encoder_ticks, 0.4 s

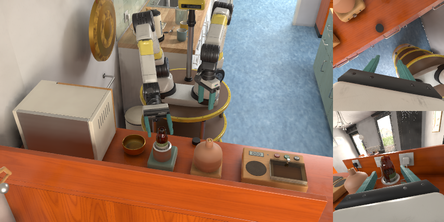R joints -7 22 5 115 -14 -36 0, 761 5 159, 92 37 -14, 37 -93 0, 80. L joints -45 6 -43 99 -5 77 141, 500 165 145, 0 0 -100, -68 -73 0, 60. Camera 1795 235 1070, -78 -16 -60, -20 98 1
1968,2294,2101,3361,1884,1637,2043,80,1533,2121,1563,3175,1990,2921,3653,60

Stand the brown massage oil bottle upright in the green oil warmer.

1984,2210,2106,3442,1866,1638,2062,80,1533,2121,1563,3176,1990,2919,3652,60
